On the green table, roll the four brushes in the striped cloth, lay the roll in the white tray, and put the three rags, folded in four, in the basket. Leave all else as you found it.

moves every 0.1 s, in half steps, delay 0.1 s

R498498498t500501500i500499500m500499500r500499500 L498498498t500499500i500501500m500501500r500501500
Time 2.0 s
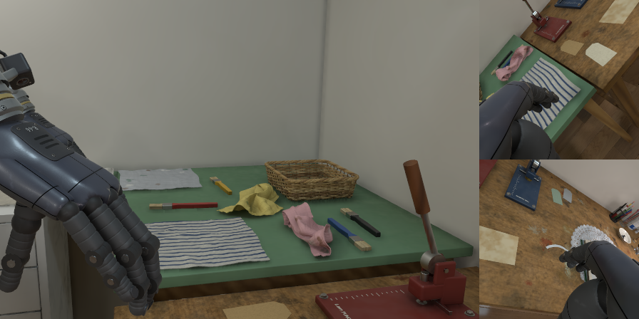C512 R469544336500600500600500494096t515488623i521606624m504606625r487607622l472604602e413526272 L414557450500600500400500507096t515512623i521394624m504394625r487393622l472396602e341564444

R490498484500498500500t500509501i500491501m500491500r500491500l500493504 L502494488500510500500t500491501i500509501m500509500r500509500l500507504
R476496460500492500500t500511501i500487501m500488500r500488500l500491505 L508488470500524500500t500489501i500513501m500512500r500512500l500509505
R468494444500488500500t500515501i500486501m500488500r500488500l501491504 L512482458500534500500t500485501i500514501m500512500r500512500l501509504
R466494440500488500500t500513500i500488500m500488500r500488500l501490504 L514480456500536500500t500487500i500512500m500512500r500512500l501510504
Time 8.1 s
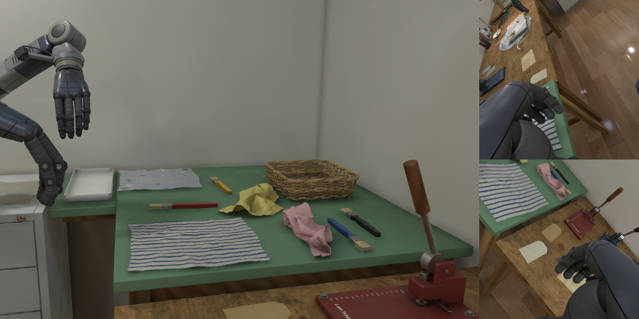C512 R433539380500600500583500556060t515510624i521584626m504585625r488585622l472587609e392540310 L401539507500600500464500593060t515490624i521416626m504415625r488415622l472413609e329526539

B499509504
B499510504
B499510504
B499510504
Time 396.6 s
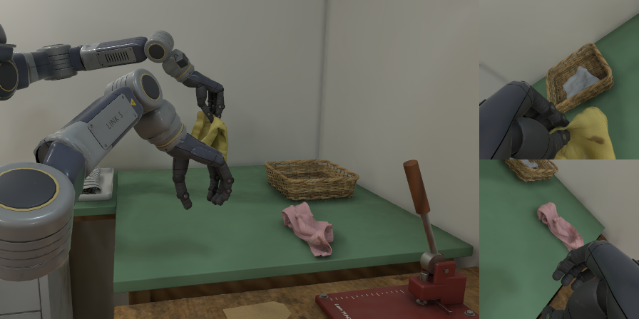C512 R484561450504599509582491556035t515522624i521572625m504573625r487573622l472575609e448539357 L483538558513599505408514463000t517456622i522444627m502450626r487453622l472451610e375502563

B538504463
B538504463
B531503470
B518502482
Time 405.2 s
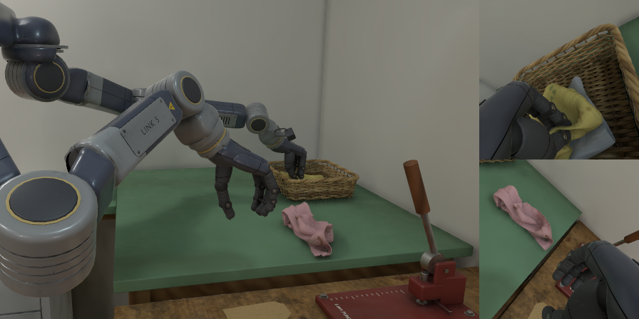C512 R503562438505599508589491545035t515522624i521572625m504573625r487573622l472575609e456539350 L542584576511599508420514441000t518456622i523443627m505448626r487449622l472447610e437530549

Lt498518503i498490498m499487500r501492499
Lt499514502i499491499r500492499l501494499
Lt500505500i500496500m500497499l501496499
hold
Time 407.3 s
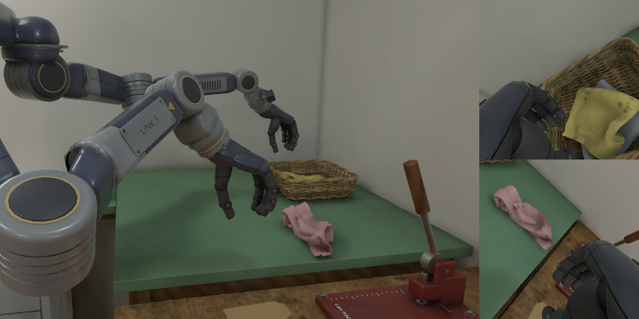C512 R503562438505599508589491545035t515522624i521572625m504573625r487573622l472575609e456539350 L534563586506600503410506456033t515477624i521429625m504429625r487428621l472427609e430521556

L514524478498488502500t500496500i500505500m500504500r500505500l500505500
L512524478500488502500t500497500i500505500m500504500r500505500l500505500
L512524478500488502500t500497500i500505500m500504500r500505500l500505500
L510528482500488502500t500497500i500505500m500504500r500505500l500505500
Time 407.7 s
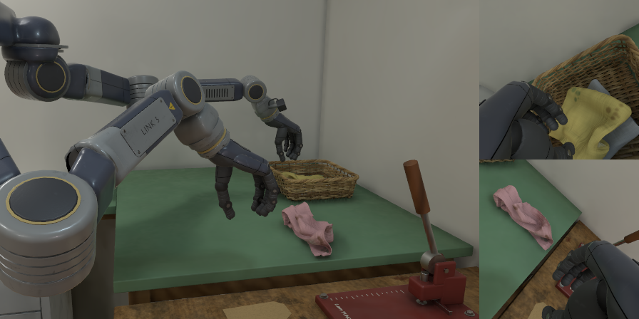C512 R503562438505599508589491545035t515522624i521572625m504573625r487573622l472575609e456539350 L537569581504600502415504448022t515473624i521435625m504435625r487435621l472434609e434522553

L508530486500490500500t500497500i500505500m500504500r500505500l500505500
L506532490500490500500t500497500i500505500m500504500r500505500l500505500
L504532492500492500500t500497500i500505500m500504500r500505500l500505500e516506486
L502534492500496500500t500496500i500505500m500504500r500505500l500505500
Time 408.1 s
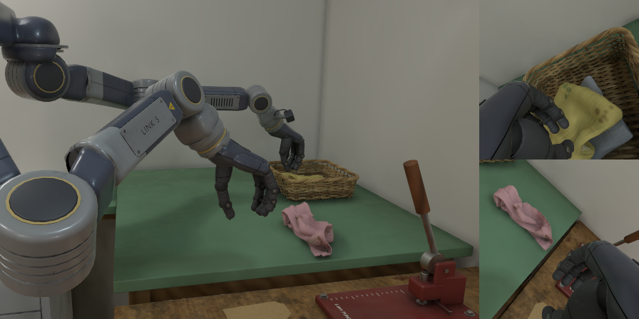C512 R503562438505599508589491545035t515522624i521572625m504573625r487573622l472575609e456539350 L539577579503600502419503441014t515469624i521441625m504439625r487441621l472440609e438524550

L498532494t500496500i500505500m500505500r500505500l500505500
L498526496t499496500i500506500m500505500r500505500l500505500
L498518498t499496500i500506499m500505500r500505500l500505500
L498508498t500496500i500506499m500505500r500505500l501505500
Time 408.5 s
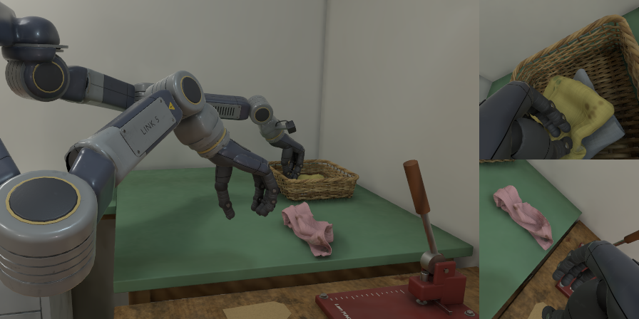C512 R503562438505599508589491545035t515522624i521572625m504573625r487573622l472575609e456539350 L540584578503600502420503440002t515464624i521449626m504446625r487448622l472447609e439527548

Lt500496500i500505499m500505500r500505500l501504500
Lt500496500m500505500
L496498498t500495500m500505500
Lt500495500
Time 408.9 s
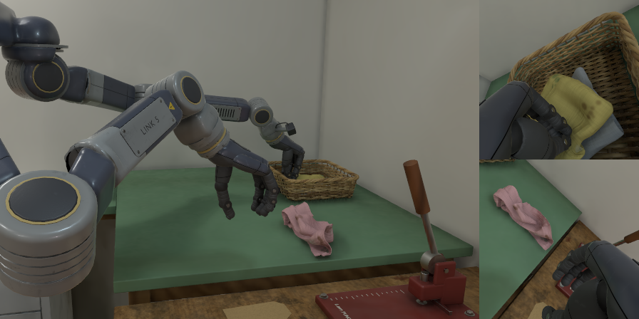C512 R503562438505599508589491545035t515522624i521572625m504573625r487573622l472575609e456539350 L540584578503600502420503441000t515462625i522452625m504451625r487452622l473451609e439527548

Lt500494500
L498498498t501492499
L498494496t501493499i499501500
L502472494t502482493i498509496m500505497
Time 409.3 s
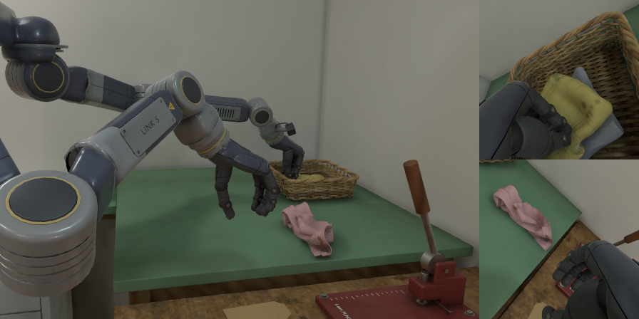C512 R503562438505599508589491545035t515522624i521572625m504573625r487573622l472575609e456539350 L540584578503600502420503441000t514459626i522450625m504452626r487453622l473451609e439527548

L506452488t504469484i497517492m501509494
L514462472t506460476i497522489m502512493
L522486458i497521489
L528498454t507465479
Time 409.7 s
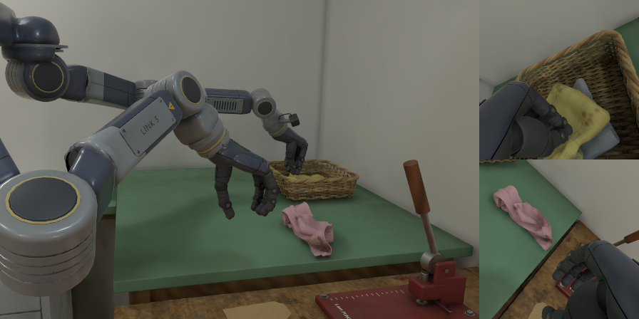C512 R503562438505599508589491545035t515522624i521572625m504573625r487573622l472575609e456539350 L543578573503600502420503441000t513451622i522452625m502453626r487453622l473451609e442524546

L528500456
L518516472t502506503i499497501m502497500r500496500l500496500
L506530488
L498532496t507468480i497520489m503510493r500499500l500498500
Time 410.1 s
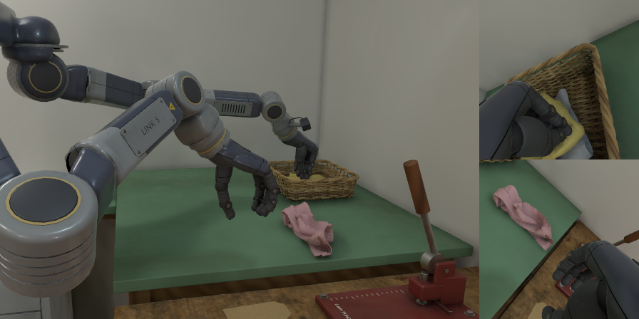C512 R503562438505599509589491545035t515522624i521572625m504573625r487573622l472575609e456539350 L548581567502600502420503440000t513453624i522448626m503450626r487450622l473448609e447525541

L496520498i497525488m502514493r500503500l500503500
L496510498
Lt507471481i497522489
Lt507470481l500501500
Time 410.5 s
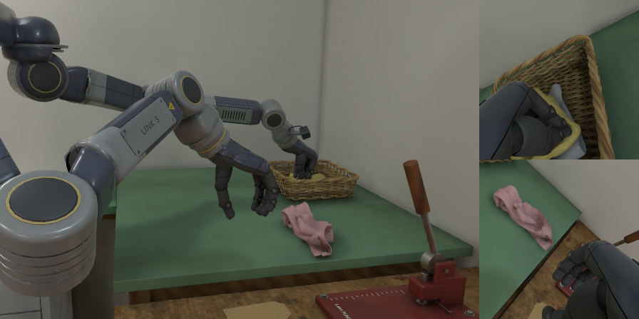C512 R503562438505599508589491545035t515522624i521572625m504573625r487573622l472575609e456539350 L548585567503600502420503441000t513450622i521452625m503451626r487453622l473451609e447527541

hold
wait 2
L494466502e498482508
L488438508i497519490m502513493e490470520
L478434522502506498500t505481489i498509496m501506496r500496501l499496501e480476530
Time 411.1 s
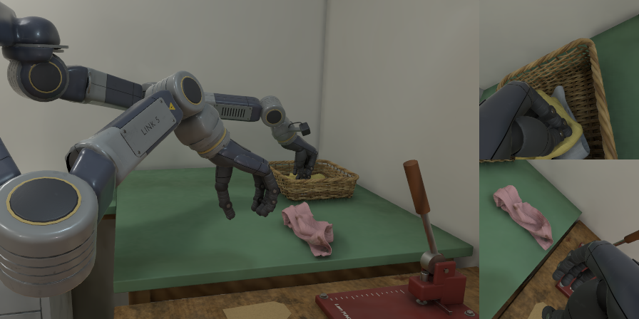C512 R503562438505599509589491545035t515522624i521572625m504573625r487573622l472575609e456539350 L547580568503600502420504441000t513450622i521453625m503451626r487453622l472451609e446526542

L468446536500510498500t503502498i500494500m500494498r500489501l499490501e468486534
L464452546500512498500t502519502i501485501m499486500r500487500l500484500e466486534
L462452546502516498500t502511502i501493501m500496500r500497499l500496500
L450450548502520498500t501518503i501489501m500491501r500493499l500493499
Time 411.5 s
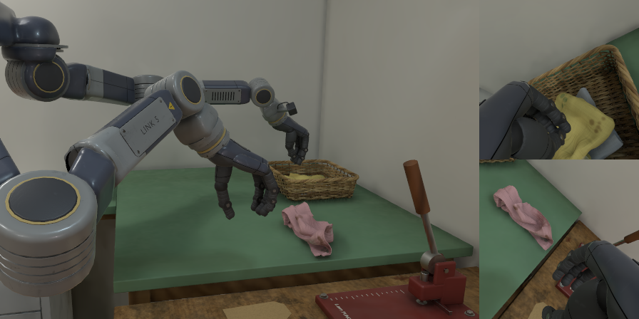C512 R503562438505599509589491545035t515522624i521572625m504573625r487573622l472575609e456539350 L541569576504600503415505447000t514458622i522444625m503443625r487442622l472439610e439521550

L442454548502522498500t500517501i500487500m501487500r500488500l501489499
L460468530500516498500t500516501i499486500r501488500l501487500
Li499490500m501490500r500489500l500490500
Lt501504501l500495500
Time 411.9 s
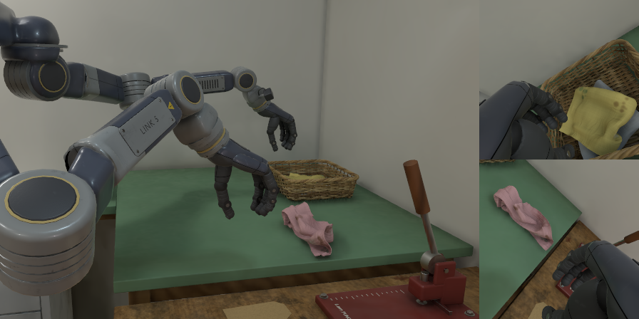C512 R503562438506599508589491545035t515522624i521572625m504573625r487573622l472575609e456539350 L532561584506600503409507458032t514477624i522429626m503430625r488432622l472428610e428520557

L500500496t501501500
Lr500499500
hold
hold
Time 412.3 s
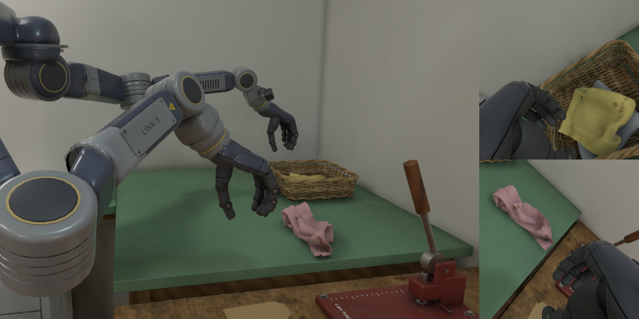C512 R503562438505599508589491545035t515522624i521572625m504573625r487573622l472575609e456539350 L532561584506600503409507458036t515479624i521427626m504428625r487427621l472425609e428520557

L496498498
hold
hold
R508500508 L488494470500504498500
R518500520 L478490444500508498500
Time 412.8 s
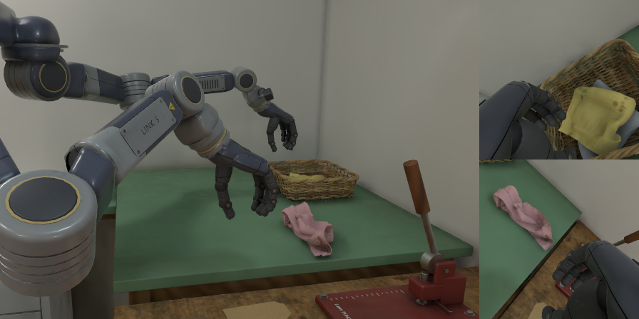C512 R504562438505599508589491545035t515522624i521572625m504573625r487573622l472575609e456539350 L532561583506600503409507458036t515479624i521427626m504428625r487427621l472425609e428521557

R524500524500498502500 L472488434502510500500e470500516
R524502524 L472488434500510502500
R524502524 L474488434500508500500
R524502524500498500500 L476490430498510500500
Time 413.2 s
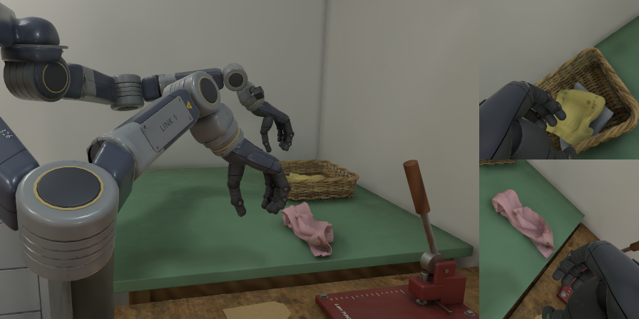C512 R509562444504600508589493546035t515522624i521572625m504573625r487573622l472575609e459538355 L527559569507600503407507465036t515479624i521427626m504428625r487427621l472425609e421521560

R530504526 L476496418498516502500
R536506530500500502500 L478502408496522502500e490506502
R540508532500500502500 L480506402494524500500
R542508532500498500500 L480506400494526502500
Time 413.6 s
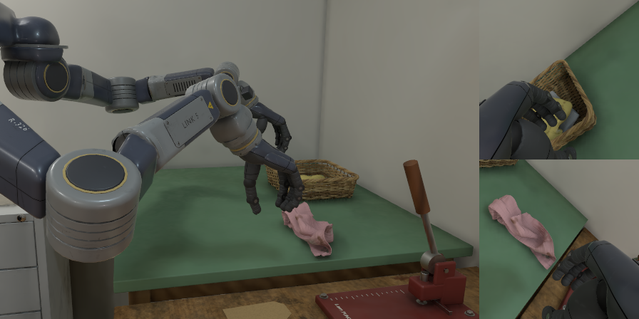C512 R516564451502600508588494547035t515522624i521572625m504573625r487573622l472575609e463536362 L523559551507600500403507477036t515479624i521427626m504428625r487427621l472425609e418523561

R540508532500498500500e520482540 L480506400494526502500
R538508528 L480504408496524500500
R522504516 L486502442496514500500
R504500506 L494500478
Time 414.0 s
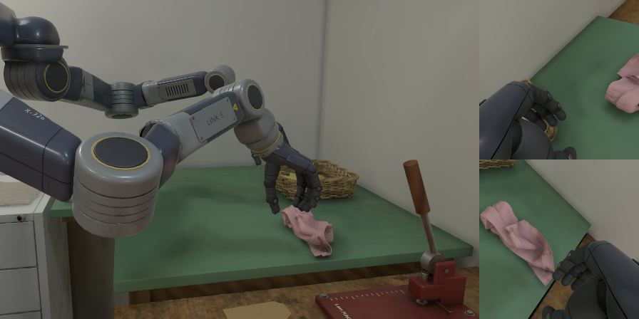C512 R525566458502600507588495548035t515522624i521572625m504573625r487573622l472575609e467533371 L519561531506600496400506495036t515479624i521427626m504428625r487427621l472425609e418527560

Le504492500
R498498498
hold
hold
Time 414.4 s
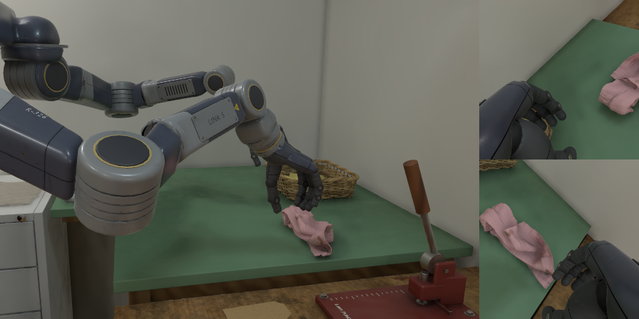C512 R525566458502600508588495548035t515522624i521572625m504573625r487573622l472575609e467533372 L519561530506600495400505495036t515479624i521427626m504428625r487427621l472425609e418526560

hold
L500498498
hold
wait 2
R490500490t500503500i500499500m500499500r500499500l500499500 L526506474502496502500t500497499i500504499m500501499r500503500l500503500
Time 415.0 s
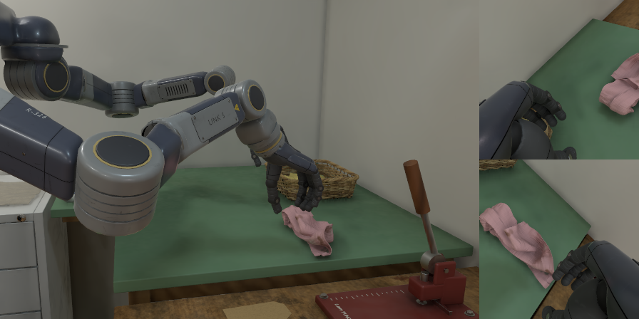C512 R525566458502600508588494548035t515522624i521572625m504573625r487573622l472575609e467533372 L519561530506600495400505495036t515479624i521427626m504428625r487427621l472425609e418526560

R482500484t501507499i500496500m500498500 L554516452504492506500t501486497i499509498m500504499
R480502480t500502500i500499500m500499500 L566522440504490508500t500496499i500504499m500501499
R480502480t500498500 L566522440502488506500t501486497i500507498m500504499
R478500482 L562520442502488504500t500501501i500500501m500501500
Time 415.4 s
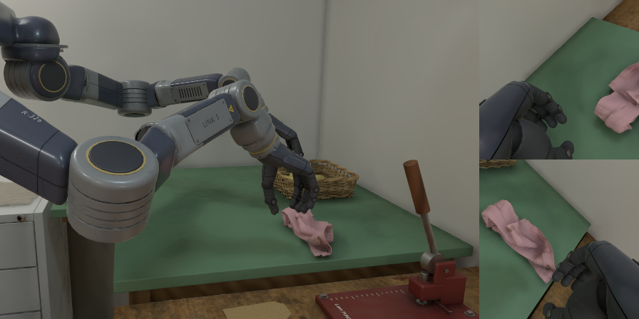C512 R523566456502600508588494548029t516526624i521570625m504571625r487572622l472574609e466534369 L529564522502600496400501490023t516470622i521434624m504430625r487430621l472428609e431525555

R478500484 L560520444504488504500t501491498i500505499m500503500e574486440
R482502488 L560530442502490508500t499509502i500495501m500499501e576486428
R490502492 L560538440502490510500
R494500494 L558544440500488510500
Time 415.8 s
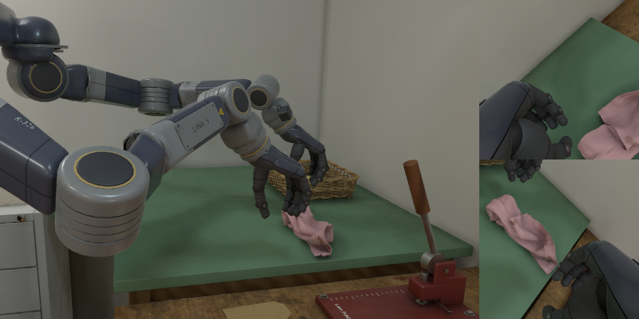C512 R518567452502600508588494548033t515523624i521571625m504571625r487572622l472574609e464536365 L544571509495600498402495481021t516469623i521434624m504432625r487430621l472428609e451523537

R494500494 L552546444500488510500t500504501
L532550464
L510556486
L498554502
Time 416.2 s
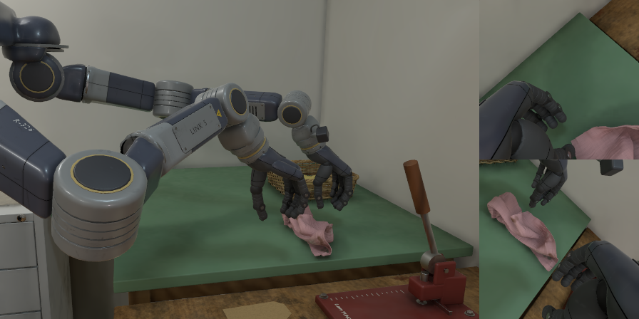C512 R518567451502600508588494547033t515522624i521571625m504571625r487572622l472574609e464536364 L554580499489599497404489475029t515475624i521431625m504431625r487430621l472428609e459524523

L498546502
L498526500
hold
hold
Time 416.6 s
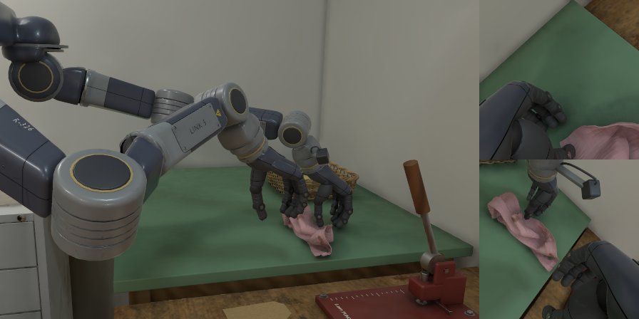C512 R518567452502600508588495548033t515522624i521571625m504571625r487572622l472574609e464536364 L554590500490599497404489475030t515475624i521431625m504431625r487430621l472428609e459529521

L496498500
hold
hold
hold
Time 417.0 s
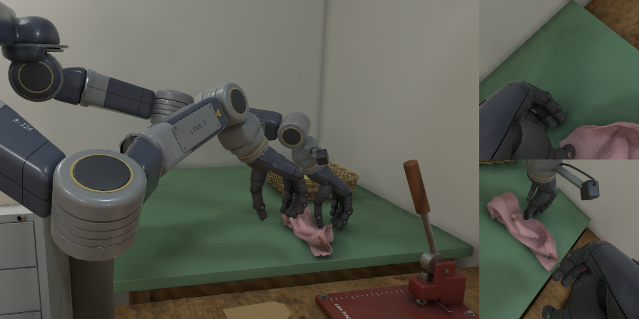C512 R518567451502600508588494548033t515522624i521571625m504571625r487572622l472574609e464536364 L554590500490599497404490475030t515475624i521431625m504431625r487430621l472428609e459529521

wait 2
L498482498500500504500t500501500i500499500m500499500r500499500l500499500
L498466494498500508500t500503500i500497500m500497500r500497500l500497500
L496470478498500508500
L494484466498500508500
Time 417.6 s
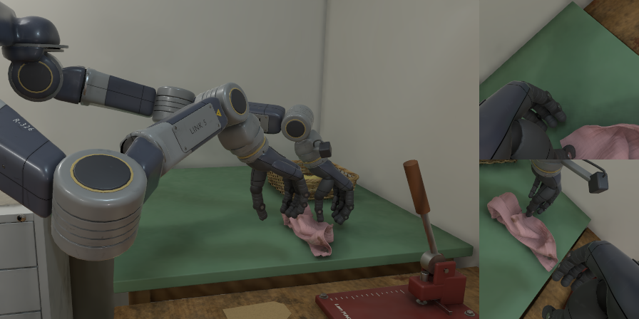C512 R518567451502600508588494548033t515522624i521571625m504571625r487572622l472574609e464536364 L554586498486599496404485475034t515478624i521429625m504428625r487428621l472426609e461526519

L494492474
L496496490
hold
hold
